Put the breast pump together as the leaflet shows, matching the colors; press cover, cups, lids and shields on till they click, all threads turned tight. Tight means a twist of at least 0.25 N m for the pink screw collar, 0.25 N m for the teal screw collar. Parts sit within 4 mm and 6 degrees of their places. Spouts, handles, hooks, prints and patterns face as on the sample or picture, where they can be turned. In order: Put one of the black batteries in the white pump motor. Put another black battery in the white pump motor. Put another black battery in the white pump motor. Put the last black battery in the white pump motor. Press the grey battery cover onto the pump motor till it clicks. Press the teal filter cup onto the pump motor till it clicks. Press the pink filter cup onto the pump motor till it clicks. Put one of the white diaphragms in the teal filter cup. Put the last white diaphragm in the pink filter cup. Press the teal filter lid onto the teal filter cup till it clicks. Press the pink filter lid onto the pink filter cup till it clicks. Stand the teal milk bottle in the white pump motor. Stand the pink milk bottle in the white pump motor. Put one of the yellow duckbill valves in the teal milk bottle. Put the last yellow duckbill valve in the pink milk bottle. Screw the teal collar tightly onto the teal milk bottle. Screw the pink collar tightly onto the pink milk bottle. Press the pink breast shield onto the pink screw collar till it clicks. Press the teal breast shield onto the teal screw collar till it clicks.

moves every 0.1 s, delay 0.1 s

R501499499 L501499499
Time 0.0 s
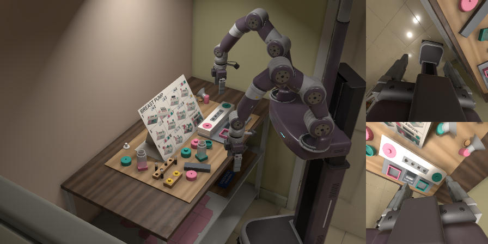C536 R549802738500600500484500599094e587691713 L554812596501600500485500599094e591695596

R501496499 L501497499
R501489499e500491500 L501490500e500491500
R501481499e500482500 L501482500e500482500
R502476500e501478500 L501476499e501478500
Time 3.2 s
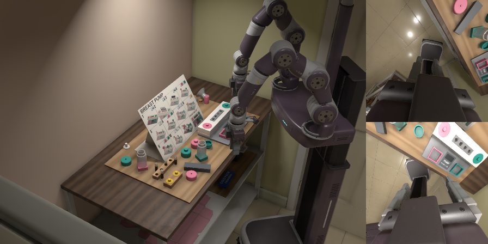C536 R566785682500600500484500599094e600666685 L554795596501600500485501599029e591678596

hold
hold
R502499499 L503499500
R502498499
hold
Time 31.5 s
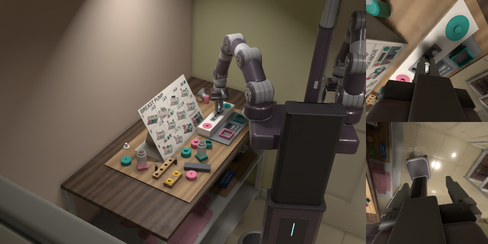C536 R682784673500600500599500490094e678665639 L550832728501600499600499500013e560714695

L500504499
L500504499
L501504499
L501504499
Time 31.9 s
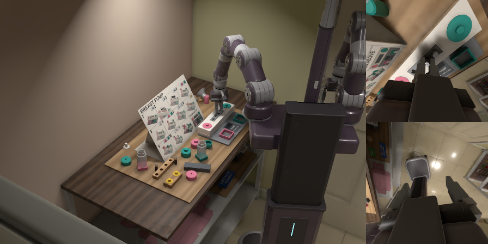C536 R682784673500600500599500490094e678665639 L550834728501600499600499500013e559716695

L500503499
hold
hold
L501499499500500500510
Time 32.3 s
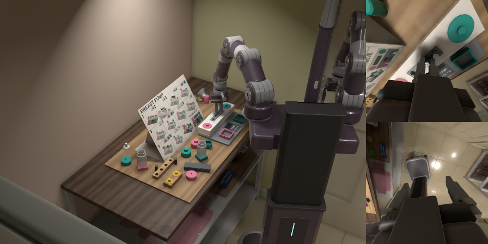C536 R682784673500600500599500490094e678665639 L550835728501600499600499500013e559717696

hold
hold
hold
L500498499
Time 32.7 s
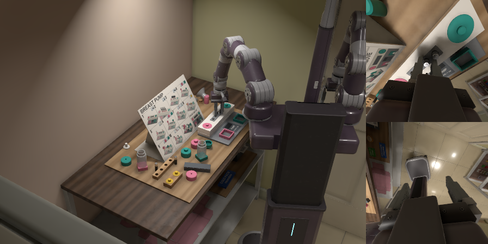C536 R682784673500600500599500490094e678665639 L550835728501600499600499500023e559717696

L500491499
L499484497
L494480490500499500500
L486480482500497500500
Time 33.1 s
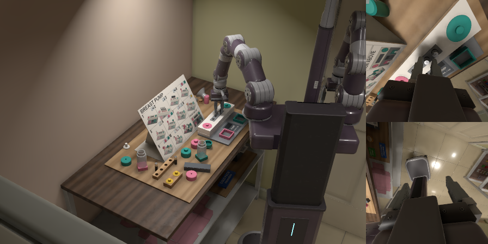C536 R682784673500600500599500490094e678665639 L549831727501600499600499500023e559711694

L477487471500496500500
L470496462500495500500
L467500459500494500500
L466501458500493501506
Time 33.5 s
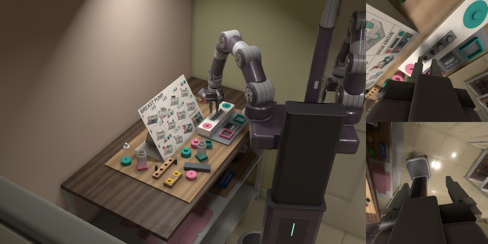C536 R682784673500600500599500490094e678665639 L536826712501600500600499508023e549705686

L466500459500494501500
L467500459499494500500
L467500458499494500500
L467500458500494501500
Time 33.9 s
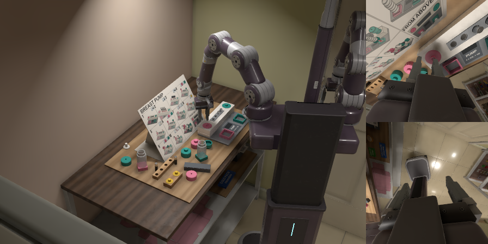C536 R682784673500600500599500490094e678665640 L523827697502600500599498516029e537704676

L466500458500494501500
L466500458499493501500
L467500458499493501500
L467500458500494501500
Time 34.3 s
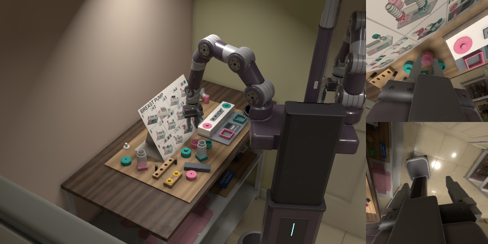C536 R682784673500600500599500490094e678665640 L508827679501600500597499526029e526704663

L466500458500494501500
L466500458499494501500
L467501459499494501500
L466500459499494501500
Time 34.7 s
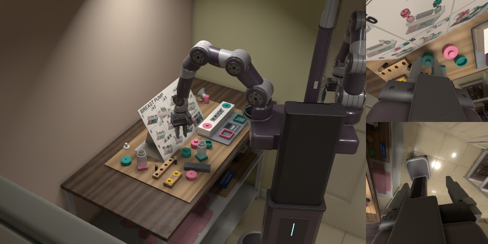C536 R682784673500600500599500490094e678665640 L494827662501600501594499534029e517706649

L467501458499494500500
L467502458500494501500
L467503459500494501500
L467504460499494501500
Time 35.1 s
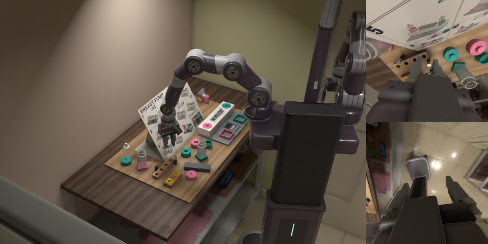C536 R682784673500600500599500490094e678665640 L477829642501600501590499543029e510710636

L471506465499494501500
L476507471499495501500
L484508480499497501500
L491508489
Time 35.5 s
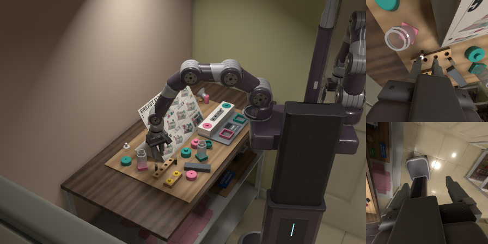C536 R682784673500600500599500490094e678665640 L467831630501600501587499549029e506717628

L497504496
L500501499
hold
hold
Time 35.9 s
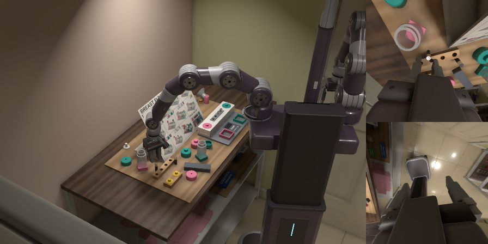C536 R682784673500600500599500490094e678665640 L465833628500600500587500550029e506719627

hold
hold
L501499501
hold
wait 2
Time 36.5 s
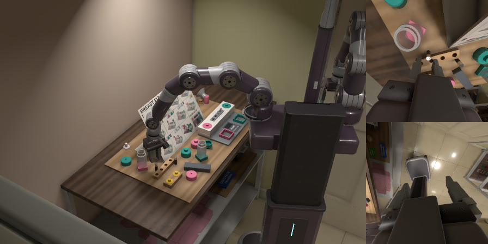C536 R682784673500600500599500490094e678665640 L465834628500600500587500550029e506719627

L503504501500499500500
L504510502
L504514501
L502514501
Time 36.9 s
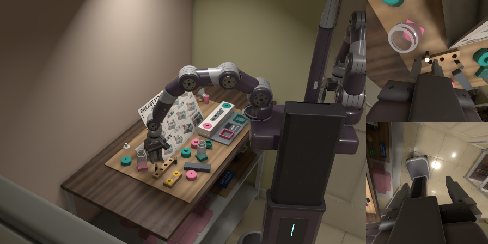C536 R682784673500600500599500490094e678665640 L466839629500600500586500550029e505722628

L502512500
L501509500
hold
L501500500
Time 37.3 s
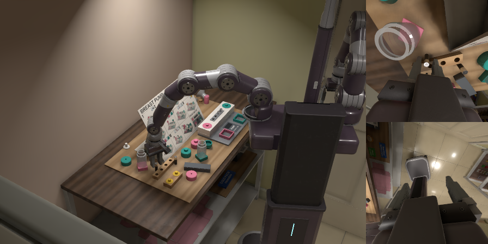C536 R682784673500600500599500490094e678665640 L467842629500600500586500550029e505726628

L501499500500500500480
hold
hold
hold
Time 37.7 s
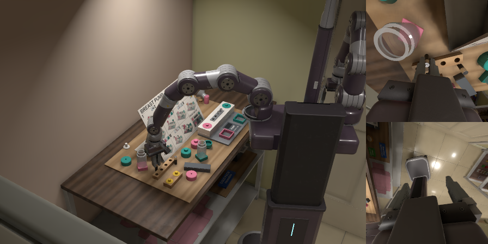C536 R682784673500600500599500490094e678665640 L467842629500600500586500550013e505726628

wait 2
L501491500
L502483500
L504476503
L509473509500502500500
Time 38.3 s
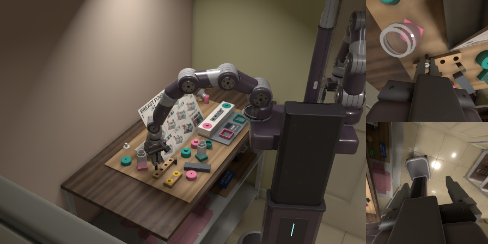C536 R682784673500600500599500490094e678665640 L467836629500600500586500550013e506720628

L519477522500504500500
L528485534500505500500
L532489539500506499500
L534491540501507499500
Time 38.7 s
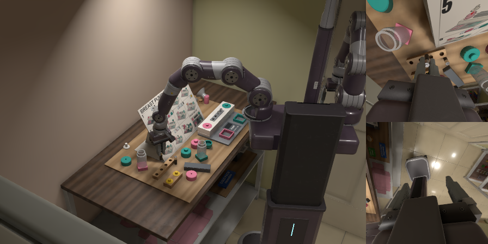C536 R682784673500600500599500490094e678665640 L476829640499600500589501545013e511710637

L534493540501507499500
L534493540501506499500
L534493540500506500500
L535493540500506500500
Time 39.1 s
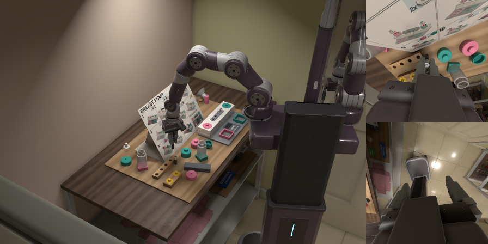C536 R682784673500600500599500490094e678665640 L490826657500600500593500536013e519704650

L535493541501507499500
L534493541501507499500
Re500500499 L534493540501506499500e519492530
L535493540501506499500
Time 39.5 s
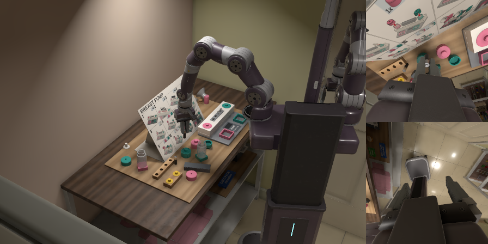C536 R682784673500600500599500490094e678666639 L505823675500600500596500527013e528700663

L534493540501507500500
L534493540500507500500
L534493540500507499500
L534493541501506499500
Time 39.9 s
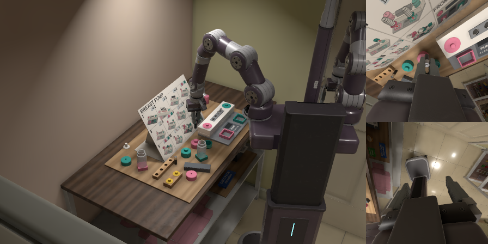C536 R682784673500600500599500490094e678666639 L520820692500600499599501517013e539698674

L534494540501506499500
L534495540501507499500
L534496540501507499500
L533497539501506500500
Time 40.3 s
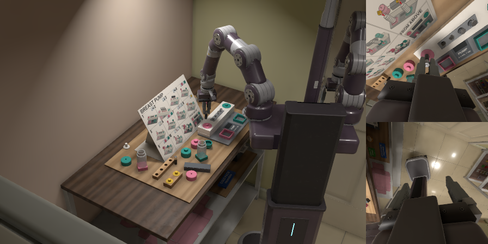C536 R682784673500600500599500490094e678666639 L534818710500600500600500507013e551698683

L528503532500505500500
L521510524500504499500
L511514513501502499500
L503513504
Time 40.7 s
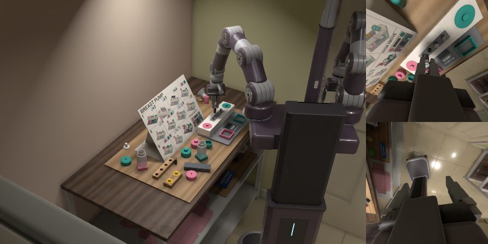C536 R683784673500600500599500490094e678665639 L545821722500600499600500501013e557704690

L500507499
L500501499
hold
hold
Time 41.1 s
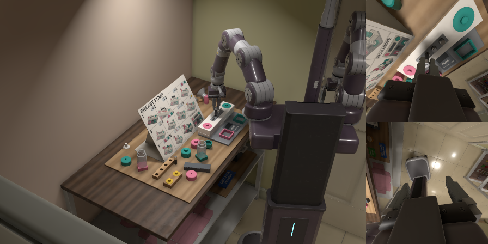C536 R682784673500600500599500490094e678665639 L545824723501600500600499501013e557705690

hold
L501502499
L501504498
L501504498
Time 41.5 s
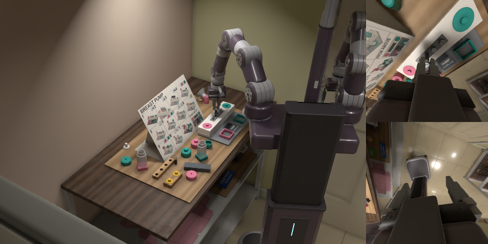C536 R682784673500600500599500490094e678666639 L546825722500600500600500501013e557706691

L501503499
L501504499
L501504498
L501504498
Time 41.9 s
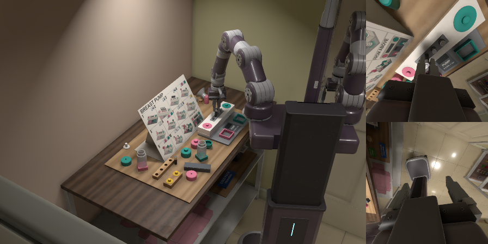C536 R682784673500600500599500490094e678666639 L546827722500600500600500501013e557708691

L501504499
L500504499
L500504499
L500504499
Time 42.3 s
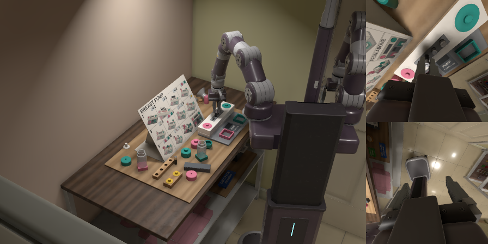C536 R682784673500600500599500490094e678666639 L546829722501600500600499501013e556710692

L501504499
L501504499
L501504499
L500504499
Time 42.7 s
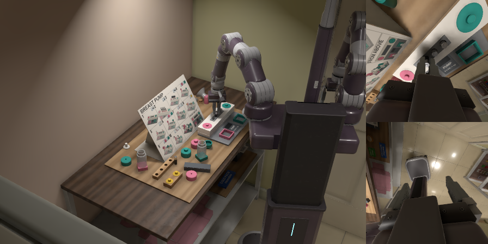C536 R682784673500600500599500490094e678666639 L546832722500600500600500501013e556712693

L500504499
L500504499
L501504499
L501504499
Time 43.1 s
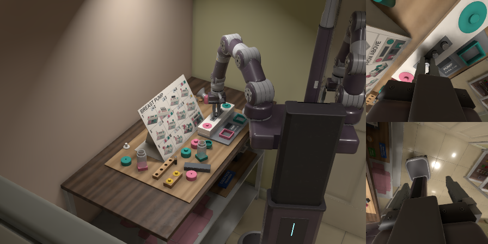C536 R682784673500600500599500490094e678666639 L546834722501600500600499501013e556714693

L500503499
L500502499
hold
hold
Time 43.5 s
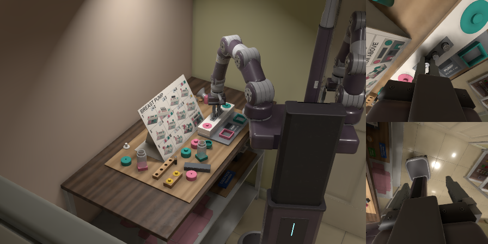C536 R682784673500600500599500490094e678665639 L546835722500600500600500501013e556715694

L501499499500500500510
hold
hold
hold
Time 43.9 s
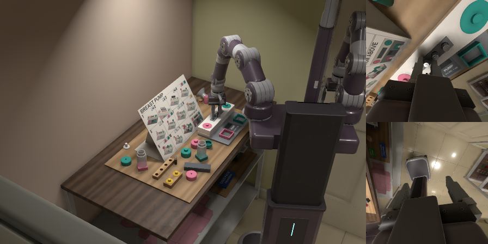C536 R682784673500600500599500490094e678666639 L546835722500600500600500501023e556715694

L500495499
L500487499
L497481493
L491479484500499501500
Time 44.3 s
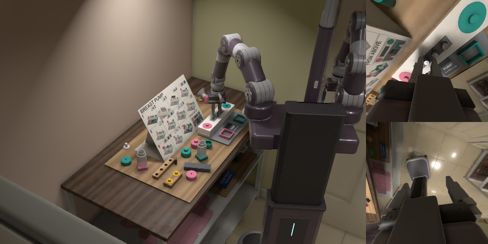C536 R682784673500600500599500490094e678666639 L545831721500600500600500501023e556710692

L483484473500497501500
L475493463500495500500
L470499456499495500500
L469501454499495500500
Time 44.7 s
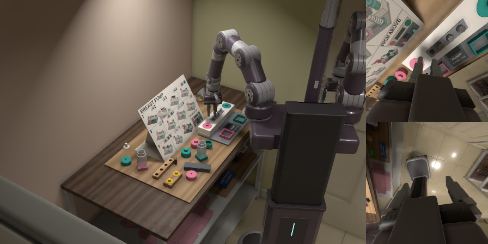C536 R682784673500600500599500490094e678666639 L533827704500600500600500507023e548704684

L470502454500494500506
L470502455500494500500
L469502454500495501500
L469502454499495501500
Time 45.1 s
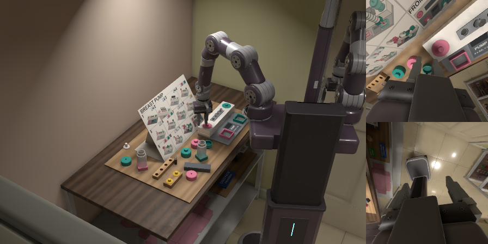C536 R682784673500600500599500490094e678666639 L522828688500600501599499515029e535703673

L470502454499495501500
L470502454499494501500
L469502454500494500500
L469502454500495500500
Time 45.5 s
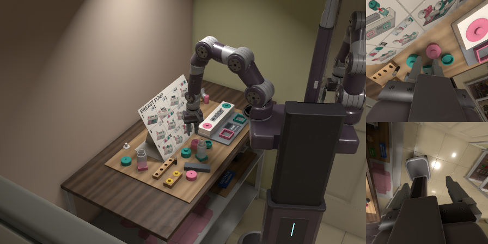C536 R682784673500600500599500490094e678666639 L508829668501600501597499523029e523704659

L469501454499495501500
L470501454499495501500
L472502457499495501500
L476503462499495501500
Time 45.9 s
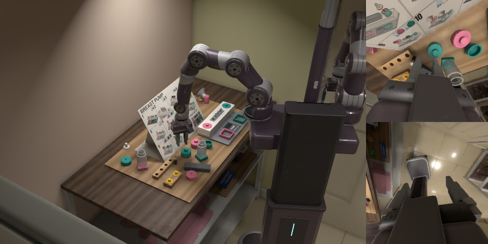C536 R682784673500600500599500490094e678666639 L495830649500600501595499530029e515706643

L482505471
L488507482500498501500
L494506491
hold
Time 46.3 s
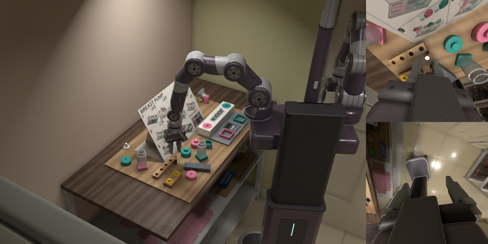C536 R682784673500600500599500490094e678666639 L489833641500600501594500534029e512709636

hold
hold
L503505500499499500500
L505511501
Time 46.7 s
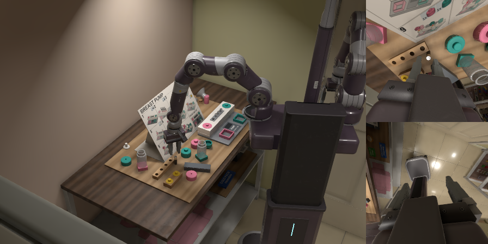C536 R682784673500600500599500490094e678666639 L489834641500600500594500534029e512710637

L504515501
L502515500
L502513499
L502510500
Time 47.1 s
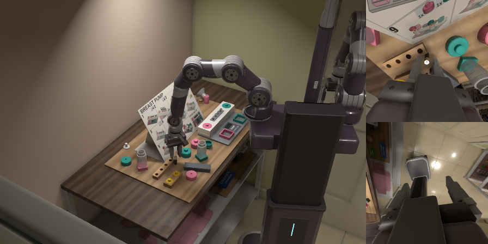C536 R682784673500600500599500490094e678666639 L490841641500600500594500534029e510716638

L501505500
hold
hold
L501498500500500500480
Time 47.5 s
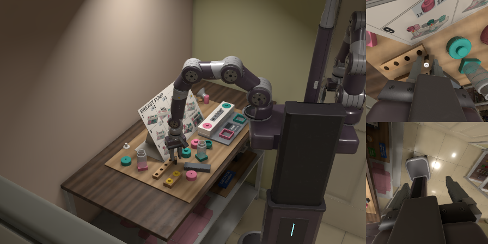C536 R682784673500600500599500490094e678666639 L490842641500600500594500534029e510717638

hold
hold
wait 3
L501492499
L501483500
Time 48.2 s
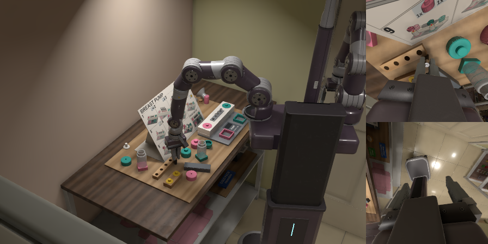C536 R682784673500600500599500490094e678666639 L490842641500600500594500534013e510716638

L504475504
L508470511500501500500
L517472524500503500500
L525478536500505499500
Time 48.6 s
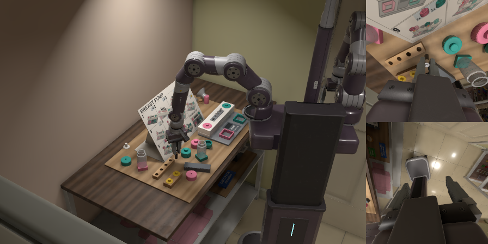C536 R682784673500600500599500490094e678666639 L492831644499600500594501533013e515705641

L530484542500506499500
L531489544500506499500
L531492545500506499500
L532493545501506499500
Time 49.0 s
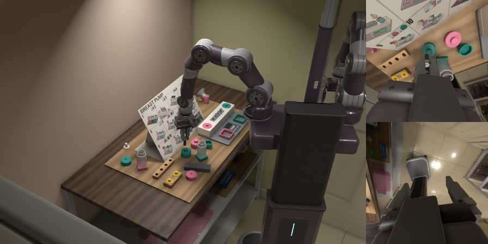C536 R682784673500600500599500490094e678666639 L506824665500600498597501524013e525700656

L532493545501506499500
L532493545501506500500
L532493545501506500500
L532494545501506499500
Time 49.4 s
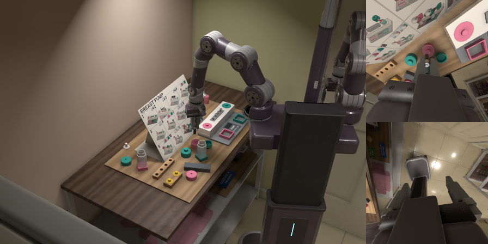C536 R682784673500600500599500490094e678666639 L518822682499600499599501516013e536697669

L531494545501506499500
L531494544500506499500
L532494545500506499500
L531496543501506499500
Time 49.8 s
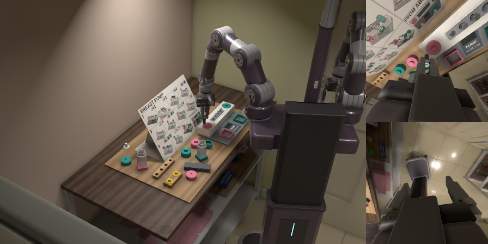C536 R682784673500600500599500490094e678666639 L531819701499600498600501507013e548698680

L526503536501505499500
L520510527501504499500
L511514515
L504513505
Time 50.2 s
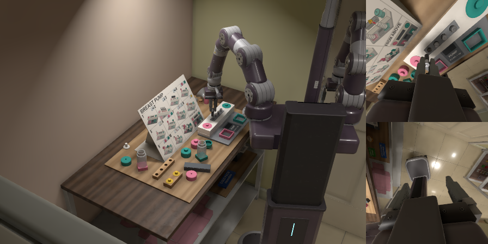C536 R683784673500600500599500490094e678666639 L542822716500600498600500500013e554703687

L501508500
hold
hold
hold
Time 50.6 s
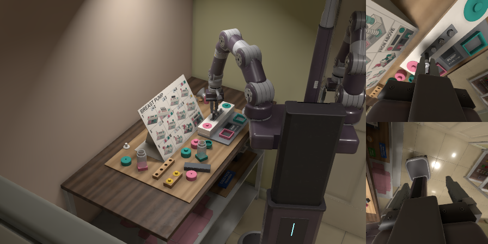C536 R682784673500600500599500490094e678666639 L542825716500600499600500500013e554705688

hold
hold
hold
L500499498
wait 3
